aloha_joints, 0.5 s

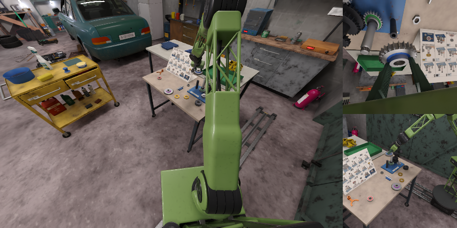R joints 7 43 93 -54 20 72, 1023 -187 224, 46 -34 -82, 53 85 -5, 43. Torso joints 676. Base. Camera 17 187 793, 64 -7 -76, -11 -99 0
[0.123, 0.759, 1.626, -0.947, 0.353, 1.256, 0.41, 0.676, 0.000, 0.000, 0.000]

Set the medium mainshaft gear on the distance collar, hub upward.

[0.193, 0.713, 1.748, -1.203, 0.304, 1.595, 0.29, 0.676, 0.000, 0.000, 0.000]
